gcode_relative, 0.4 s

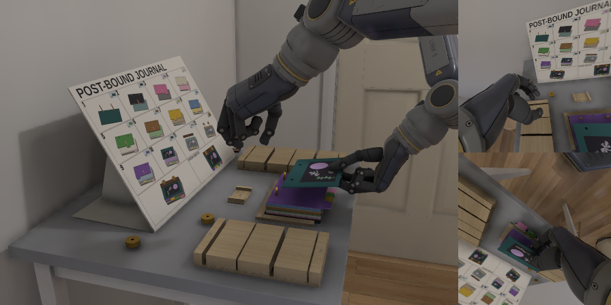R 504 1 81, 99 -1 -17, -17 0 -99, 0, tips 14 40 124, 23 53 125, 6 53 125, -10 43 56, -22 41 51. L 630 161 191, 9 -33 -94, -95 -30 1, 26, tips 15 -26 124, 24 -67 125, 7 -67 126, -10 -41 66, -22 -39 60. Base. Camera 445 814 414, 30 -89 -34, -95 -31 -3

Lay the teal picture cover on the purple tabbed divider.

T1 G91 G1 X18.6 Y-2.0 Z-7.3 A-0.1 B0.7 C0.8 S0.0
T2 G91 G1 X0.0 Y0.0 Z0.0 A0.0 B0.0 C0.0 S26.3
